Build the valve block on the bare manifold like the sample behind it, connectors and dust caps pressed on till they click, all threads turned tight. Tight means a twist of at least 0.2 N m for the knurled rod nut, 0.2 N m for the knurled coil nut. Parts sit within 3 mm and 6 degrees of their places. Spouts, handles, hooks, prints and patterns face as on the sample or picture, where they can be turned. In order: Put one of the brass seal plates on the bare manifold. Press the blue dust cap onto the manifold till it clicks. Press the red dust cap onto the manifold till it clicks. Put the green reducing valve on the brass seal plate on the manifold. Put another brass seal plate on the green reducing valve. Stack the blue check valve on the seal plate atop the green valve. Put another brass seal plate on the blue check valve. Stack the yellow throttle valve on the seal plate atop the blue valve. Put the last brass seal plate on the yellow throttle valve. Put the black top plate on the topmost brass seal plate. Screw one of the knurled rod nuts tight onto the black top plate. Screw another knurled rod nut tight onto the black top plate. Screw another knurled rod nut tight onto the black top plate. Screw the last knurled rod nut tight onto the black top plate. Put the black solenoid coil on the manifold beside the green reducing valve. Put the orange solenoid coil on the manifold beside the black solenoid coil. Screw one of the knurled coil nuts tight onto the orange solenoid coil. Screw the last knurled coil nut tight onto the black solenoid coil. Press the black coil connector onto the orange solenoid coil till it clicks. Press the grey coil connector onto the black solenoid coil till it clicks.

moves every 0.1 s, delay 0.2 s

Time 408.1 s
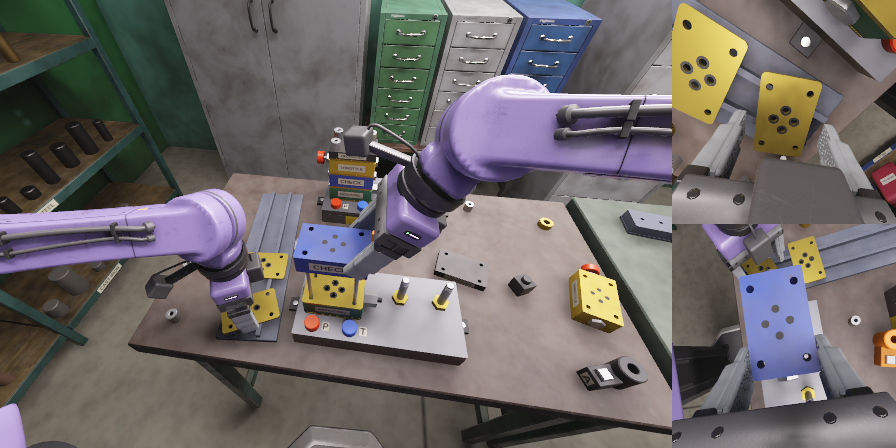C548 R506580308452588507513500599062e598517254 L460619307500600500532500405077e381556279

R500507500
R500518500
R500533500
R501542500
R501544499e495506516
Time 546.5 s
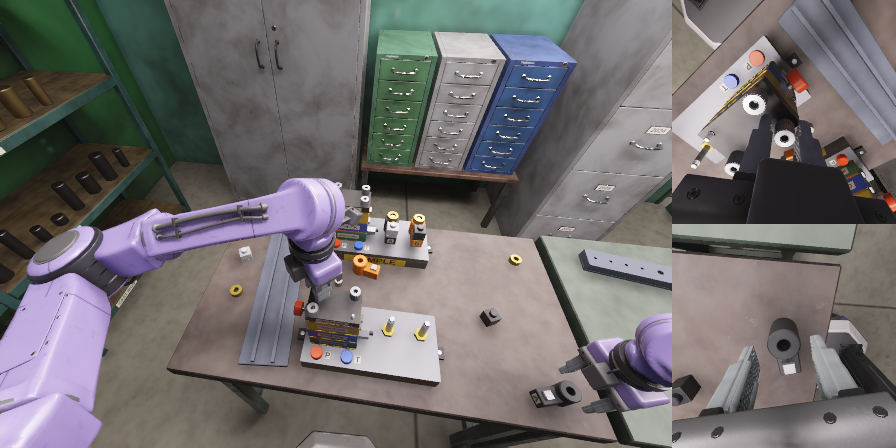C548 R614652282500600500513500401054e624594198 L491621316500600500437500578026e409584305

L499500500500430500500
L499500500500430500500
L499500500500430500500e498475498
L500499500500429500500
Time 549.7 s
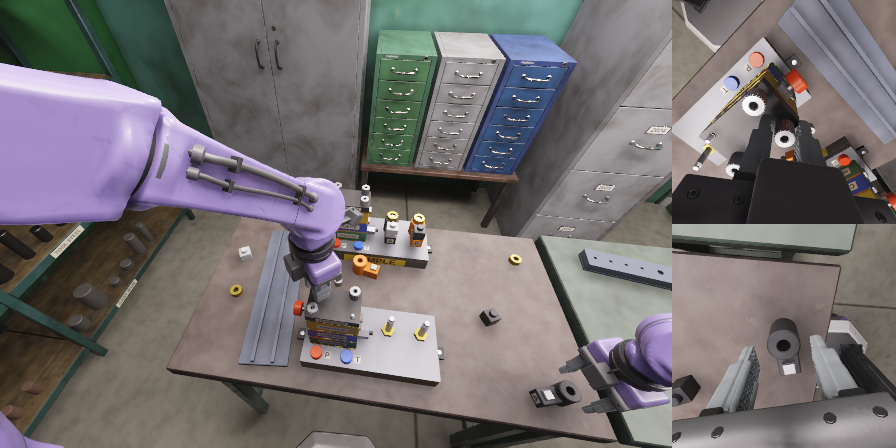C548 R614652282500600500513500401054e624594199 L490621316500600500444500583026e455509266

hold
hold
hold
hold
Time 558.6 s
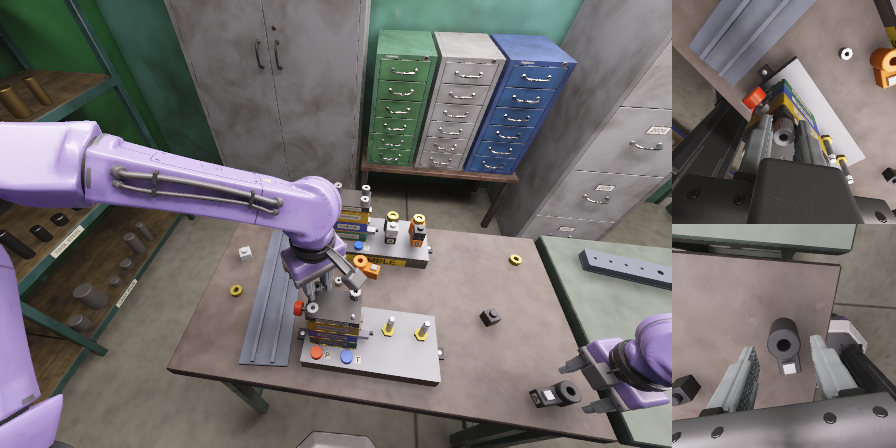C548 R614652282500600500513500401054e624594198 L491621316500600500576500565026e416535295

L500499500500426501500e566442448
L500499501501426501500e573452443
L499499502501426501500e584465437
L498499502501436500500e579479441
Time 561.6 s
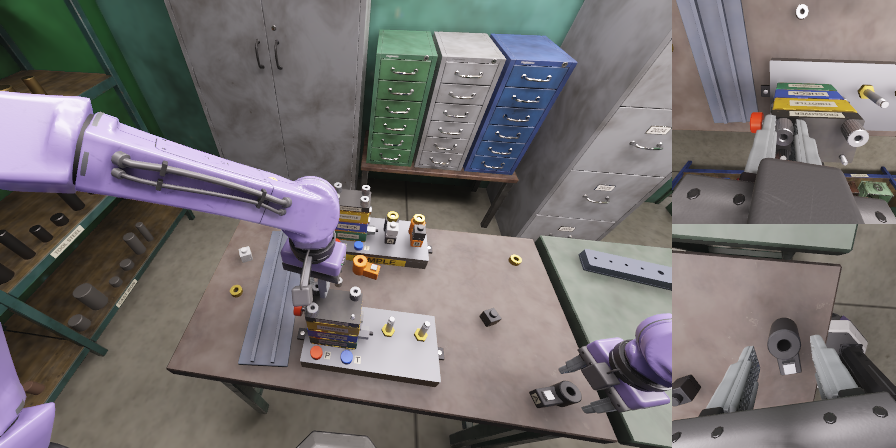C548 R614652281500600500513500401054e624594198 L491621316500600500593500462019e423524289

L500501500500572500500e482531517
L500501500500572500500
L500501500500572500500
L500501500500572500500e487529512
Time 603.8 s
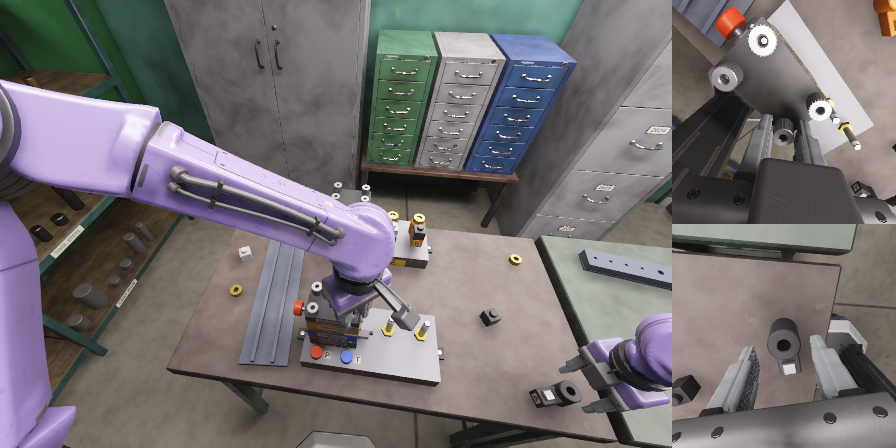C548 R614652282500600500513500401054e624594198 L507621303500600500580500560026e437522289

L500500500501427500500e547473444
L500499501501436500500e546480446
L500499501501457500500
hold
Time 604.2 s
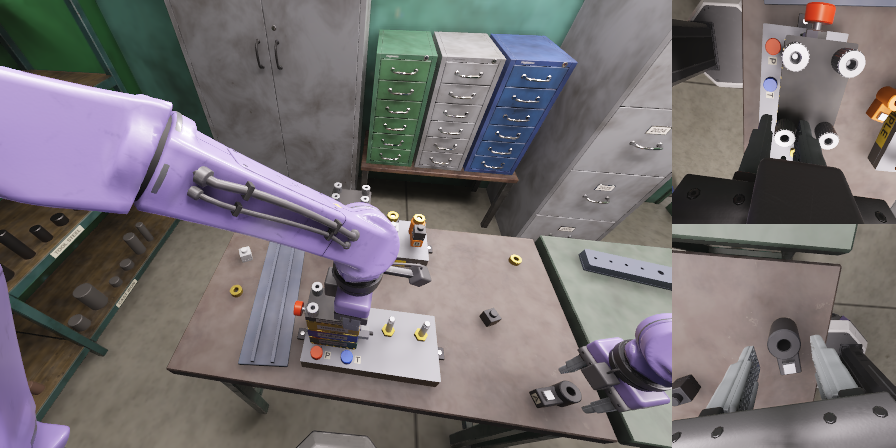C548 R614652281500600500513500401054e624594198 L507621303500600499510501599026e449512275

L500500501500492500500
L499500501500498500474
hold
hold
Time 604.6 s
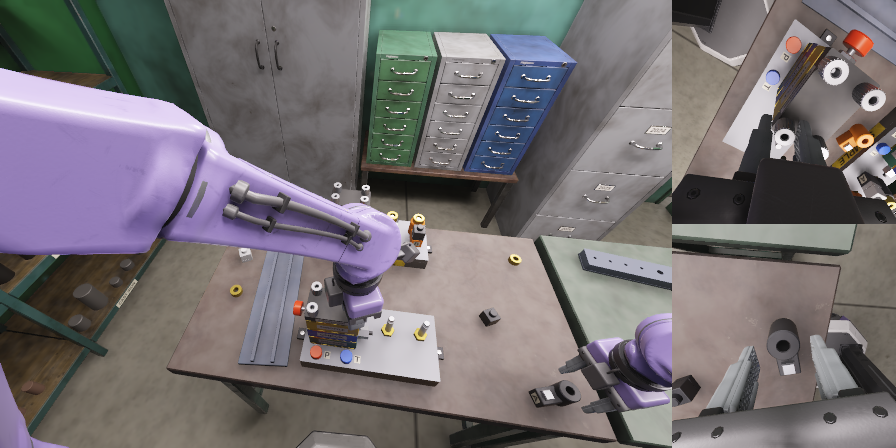C548 R614652282500600500513500401054e624594199 L507621303500600500473500596026e457510266

hold
hold
hold
L500500500500523500500
L500500500500546500500
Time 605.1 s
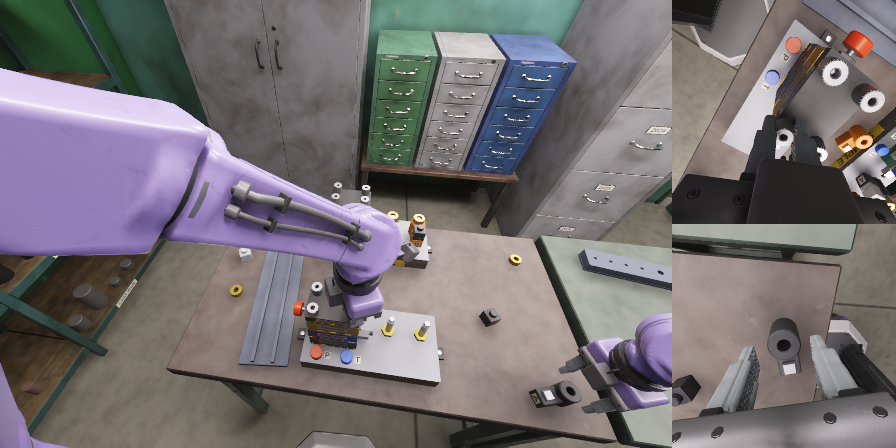C548 R614652281500600500513500401054e624594198 L507621303500600500472500596019e457510266

L500500500500563500500
L500500500500570500500e471511532
L500500500499572500500
L500500500499573500500
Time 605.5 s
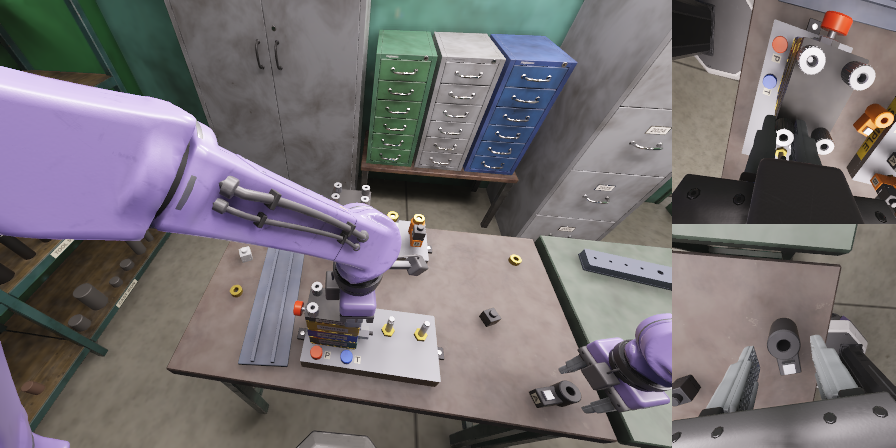C548 R614652282500600500513500401054e624594198 L507621303500600500510500599019e454511270

L500500500499572500500e470520535
L500500500499572499500
L500500500499572500500
L500500500499573500500e474527532
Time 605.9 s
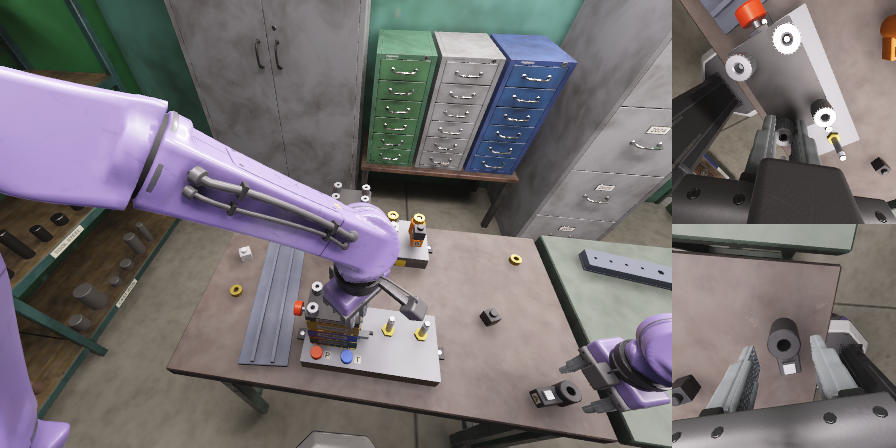C548 R614652282500600500513500401054e624594198 L507621303500600501579500561019e445515280

L500500500499573500500
L500500500499573500500e477532530
L500500500499573500500
L500500500500573500500e481533525
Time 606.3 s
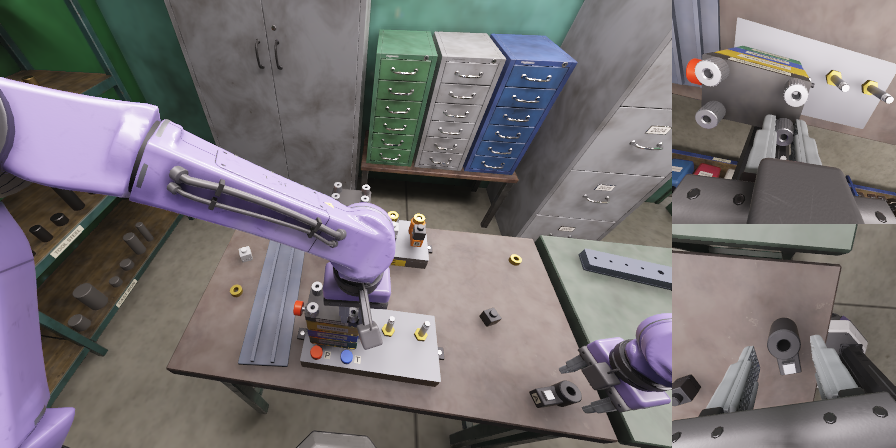C548 R614652281500600500513500401054e624594198 L507621303500600500599500484019e436523290

L500500500500572499500
L500500500500572499500e485534520
L500500500500572500500
L500500500500573500500e489534517
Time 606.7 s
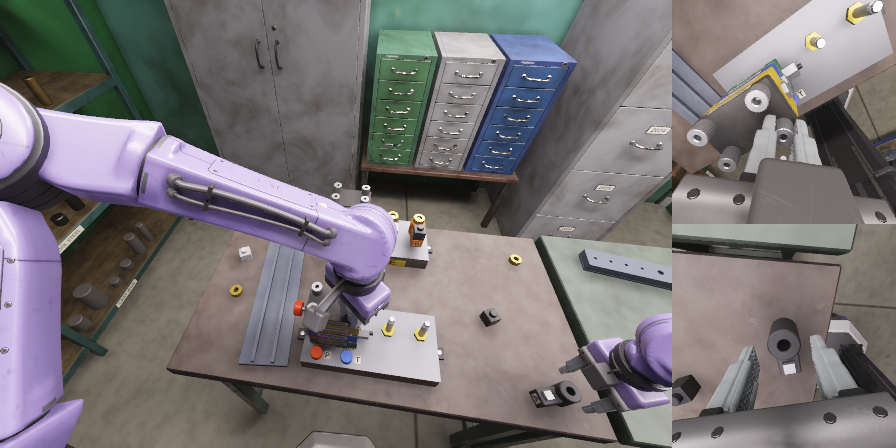C548 R614652281500600500513500401054e624594198 L507621303500600500555500417019e430534299

L500500500500573500500
L500500500500573500500e491534514
L500500500500573500500
L500500500500573500500e494534511
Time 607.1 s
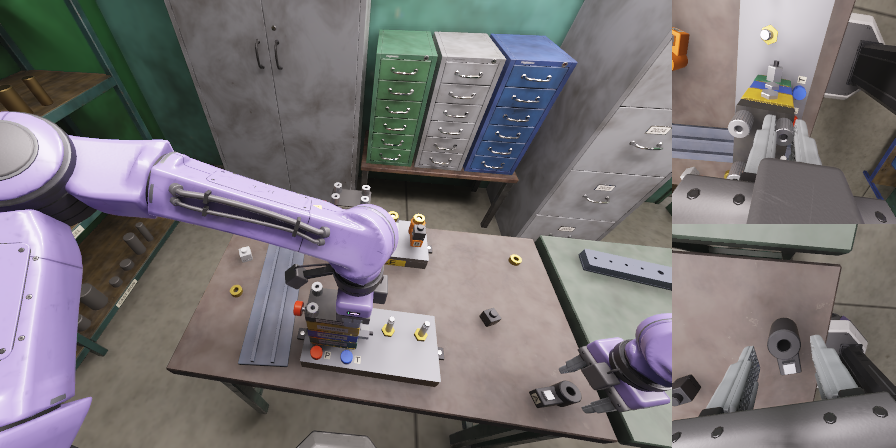C548 R614652281500600500513500401054e624594198 L507621303500600500477500403019e426544304

L500500500500573500500
L500500500499573500500e496532508
L500500500500573500500e498532507
L500500500500573500500
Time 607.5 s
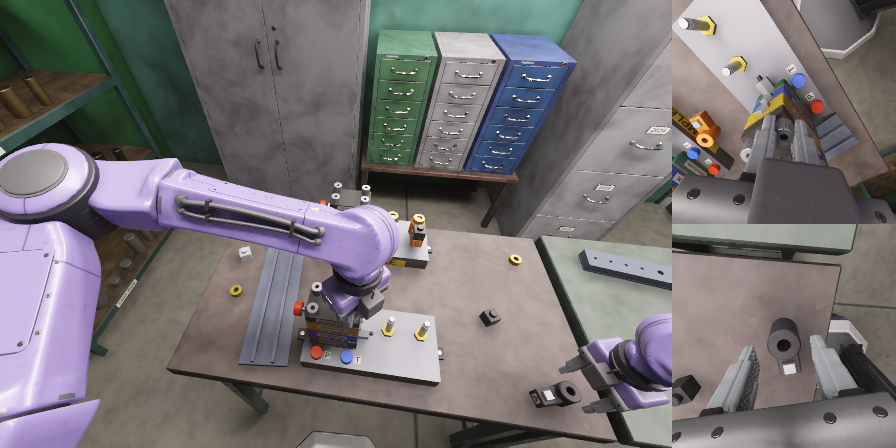C548 R614652281500600500513500401054e624594198 L507621303500600500413500450019e424554308

L500500500500573500500e499532505
L500500500500573500500
L500500500500573500500e501535504
Re500498500 L500500500500573500500
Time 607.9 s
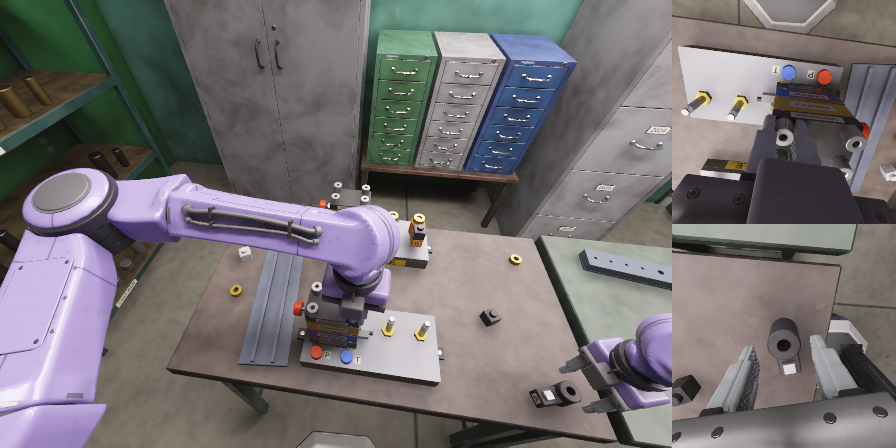C548 R614652281500600500513500401054e624594198 L507621303500600500404500529019e423564310

L500500500500573500500
L500500500500573500500
L500500500500573500500e505531499
L500500500500573500500
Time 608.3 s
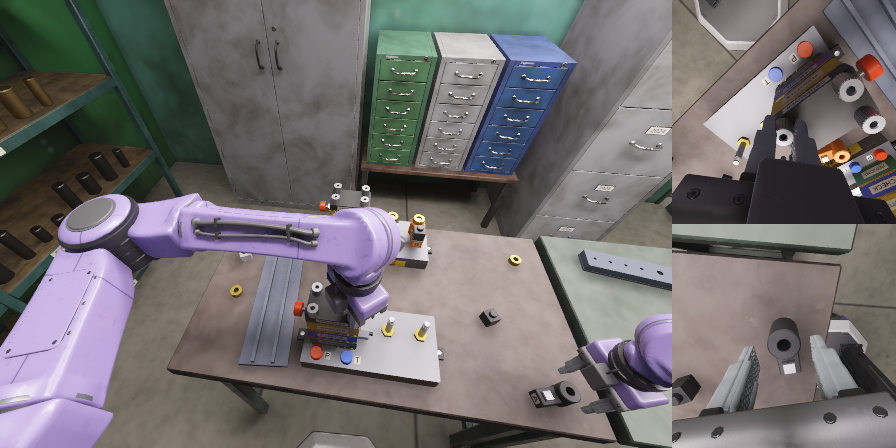C548 R614652282500600500513500401054e624594198 L507622303500600500456500590019e424576311

L500500500500573500500
L500500500500573500500e508532496
L500500500500571500500e510538494
L499500500499567500500
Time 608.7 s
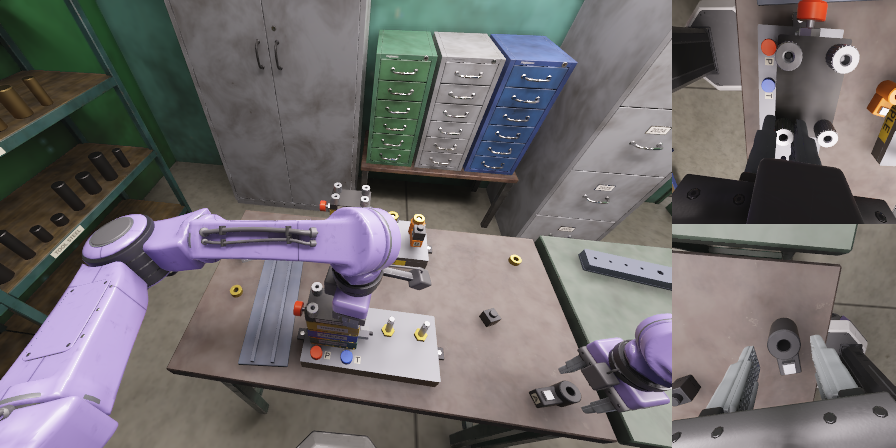C548 R614652281500600500513500401054e624594198 L507622303500600500535500593019e425585310

L500500500499550500500
L500500500500530499500
L500500500500513499500
hold
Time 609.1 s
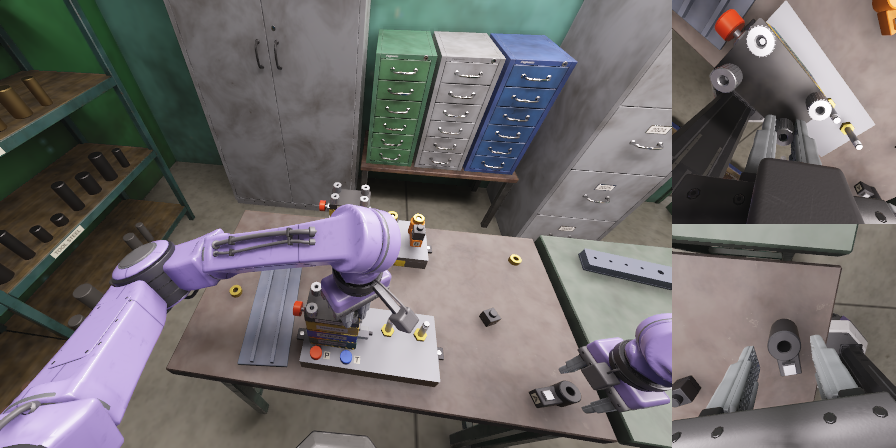C548 R614652281500600500513500401054e624594198 L507621303499600500589501545019e429598308

hold
hold
L500500500500500500510
L500500500500500500507
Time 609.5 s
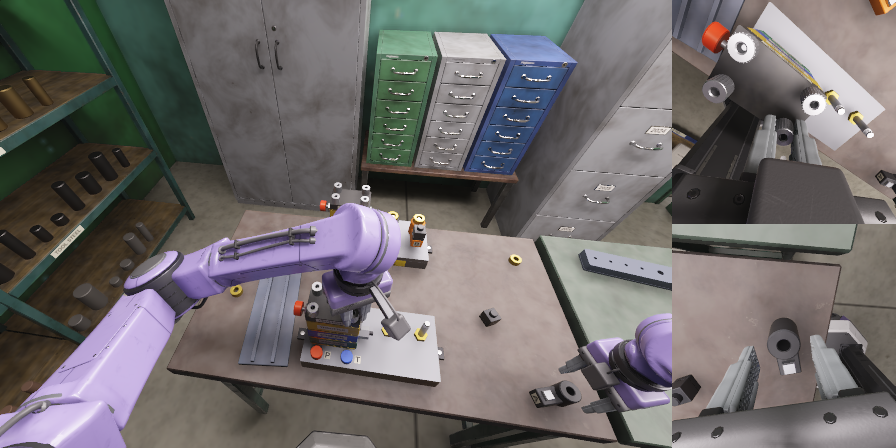C548 R614652282500600500513500401054e624594198 L507621303500600500594500534019e431602307

hold
hold
L500500500500491499500
L500500500500470499500e497496501
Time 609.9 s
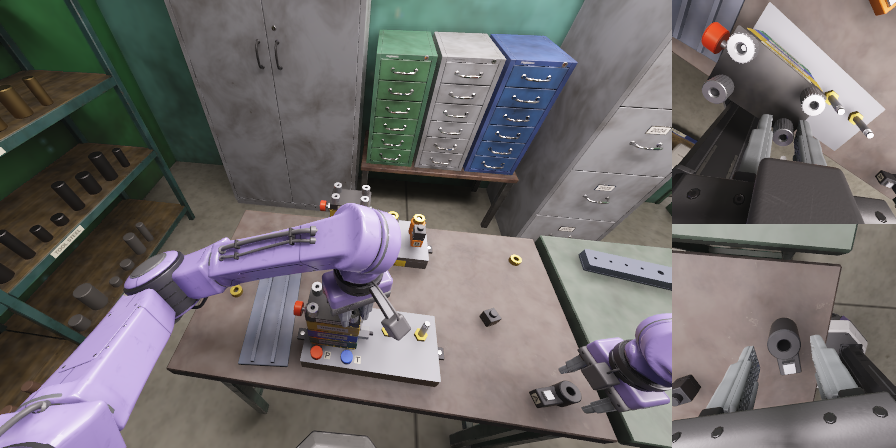C548 R614652281500600500513500401054e624594198 L507621303500600500594500534026e431601307

L500500500500449500500
L499500500500436500500
L500500500500430500500e490474507
L500500500500428500500
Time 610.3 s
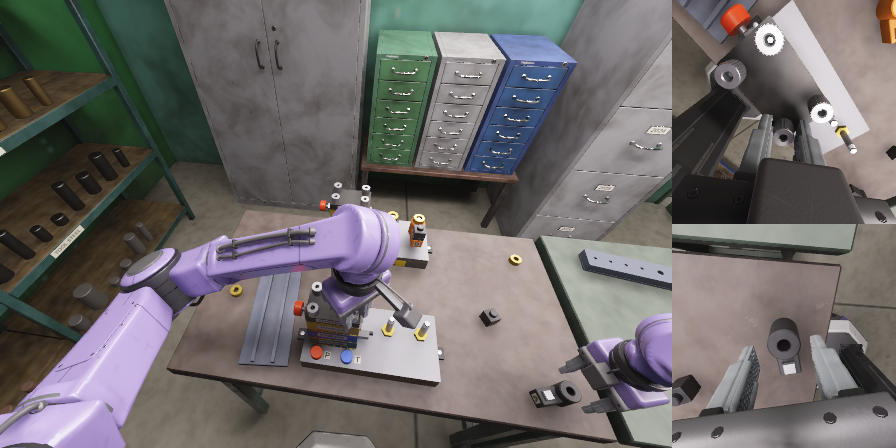C548 R614652282500600500513500401054e624594198 L507622303500600500576500565026e430600307

L500499500500427500500e491472506
L500499500500427500500
L500499500500427499500e492473503
L500500500500427499500
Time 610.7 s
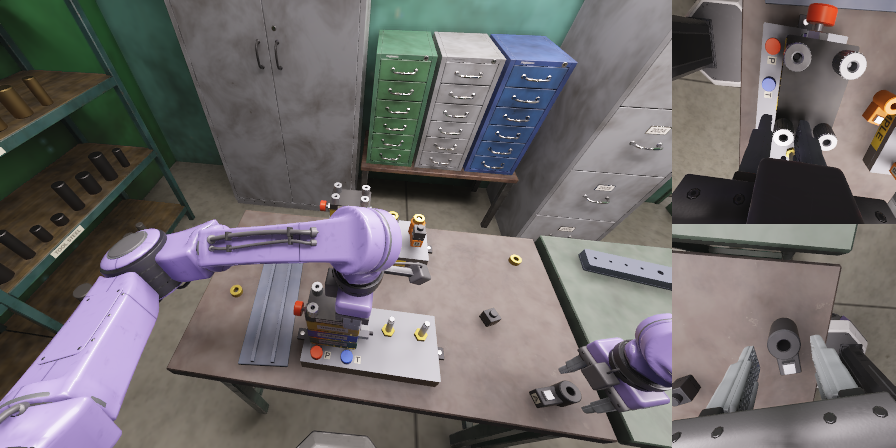C548 R614652282500600500513500401054e624594198 L507622303500600500506500600026e427591310

L500500500500427499500
L499500500500427500500e494468502
L500499500500427500500
L500499500500427500500e498470499
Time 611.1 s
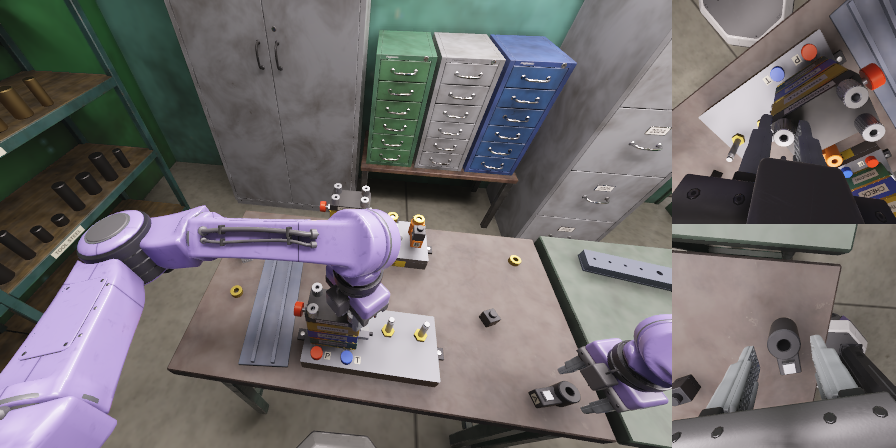C548 R614652282500600500513500401054e624594198 L507622303500600500431500573026e425582311

L500499500500427500500
L499500500500427500500e498470497
L499500500500427500500e499471497
L500500500500428500500
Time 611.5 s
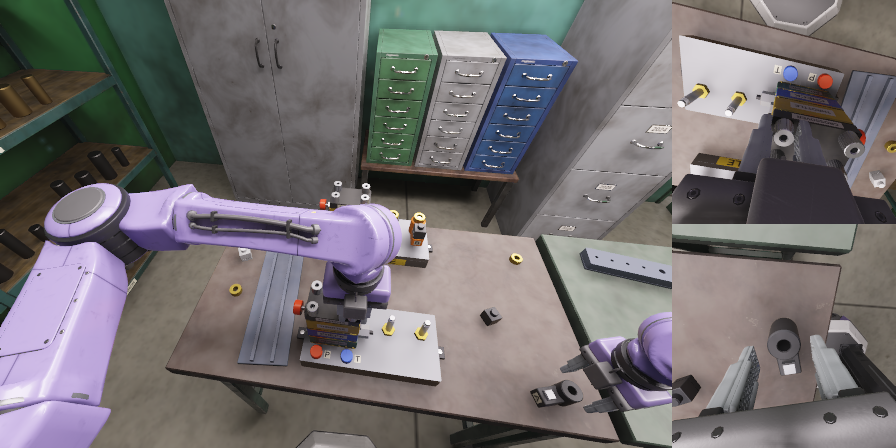C548 R614651281500600500513500401054e624594198 L507620303500600500400500499026e424570310

L500500500500428500500e501470495
L500500500500427500500
L500499500500427500500e502470493
L500499500500427500500
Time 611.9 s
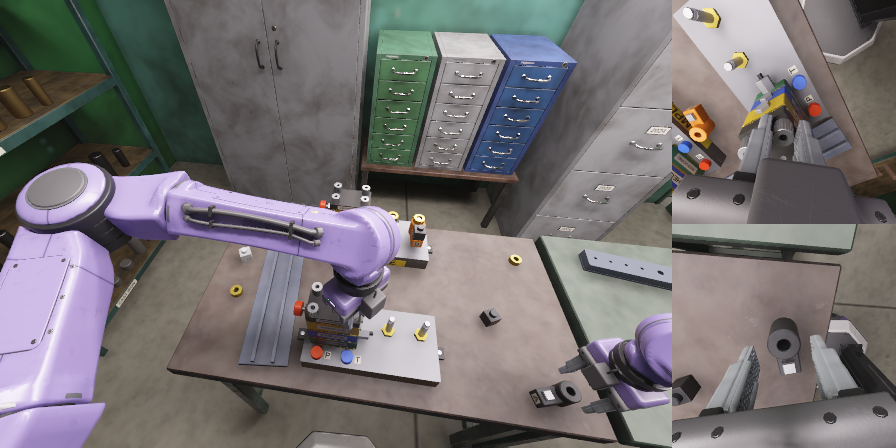C548 R614652282500600500513500401054e624594198 L507622303500600500432500427026e424561309

L500499500500427500500e504471491
L500500500500427499500
L500500500500427499500e505470488
L499500500500427500500
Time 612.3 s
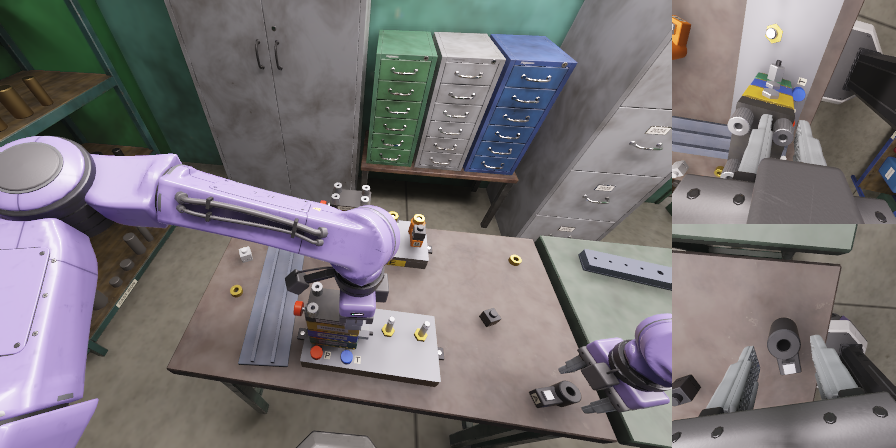C548 R614652282500600500513500401054e624594198 L507622303500600500507500400026e425550307

L499500500499427500500e509470486
L500499501500427500500
L500499500500427500500e512470483
L500499500500427500500
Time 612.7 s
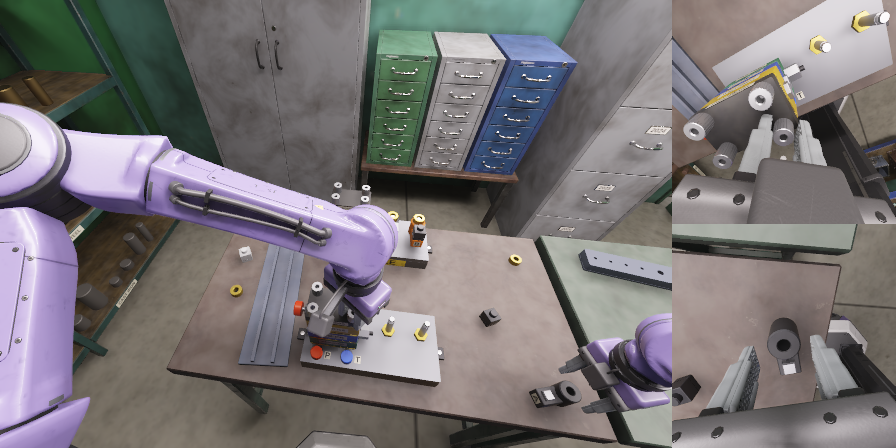C548 R614652282500600500513500401054e624594198 L507622303500600500578500437026e427540302

L500500500500427500500e515470479
L500500500500427500500
L500500500500427500500e518471475
L500499500500427500500
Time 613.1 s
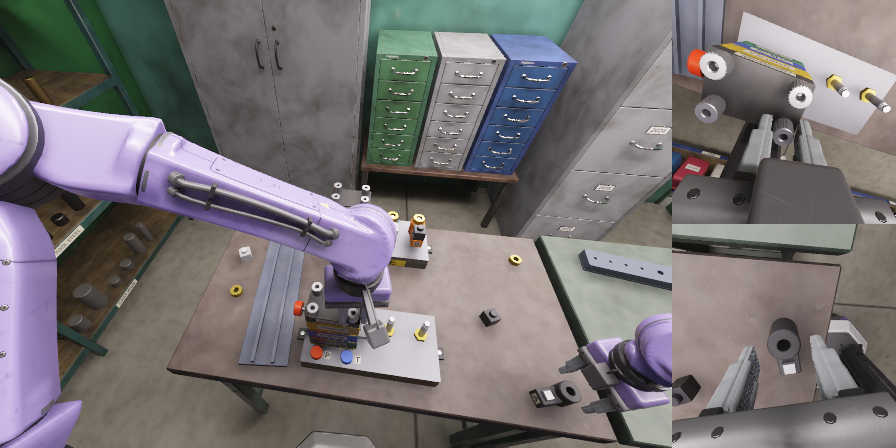C548 R614652282500600500513500401054e624594198 L507622303500600500599500514026e432530296

L499500500500428500500
L499500500500428500500e534467457
L499500500500427500500e543468447
L500499501501427500500e548472443
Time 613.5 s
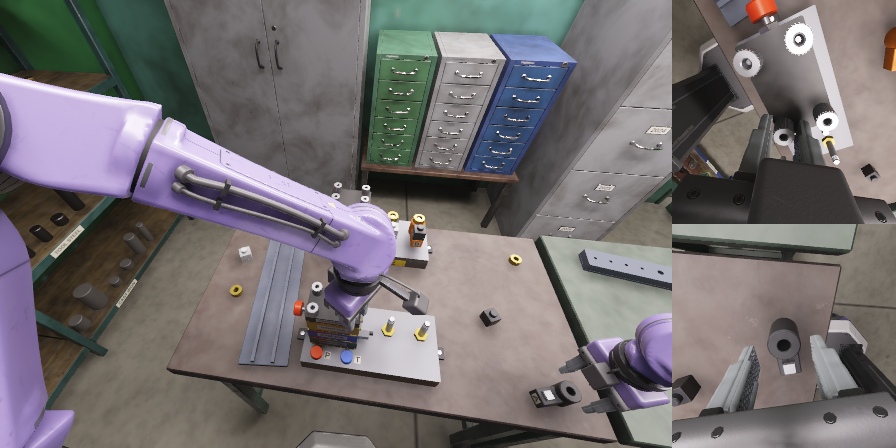C548 R614652282500600500513500401054e624594198 L507622303500600499558501582026e439520287

L501499502501435500500e546481446
L501499502501457500500
hold
hold
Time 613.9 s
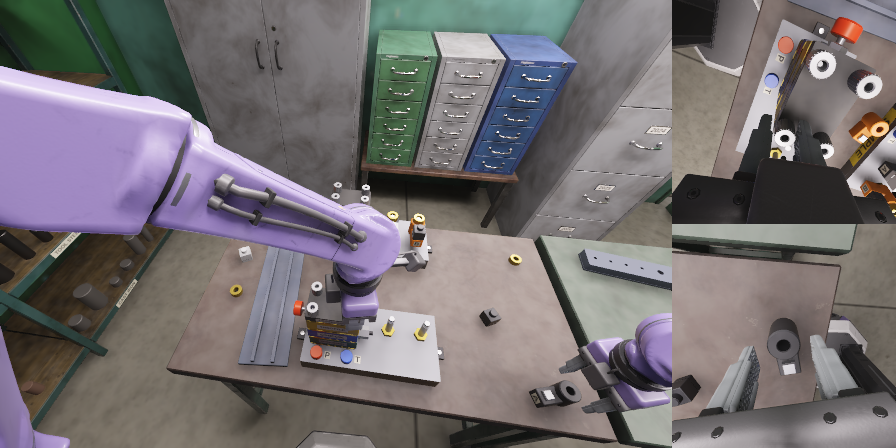C548 R614652282500600500513500401054e624594199 L507621303500600500484500599026e453511271

L499500500500498500474
L499500500
hold
hold
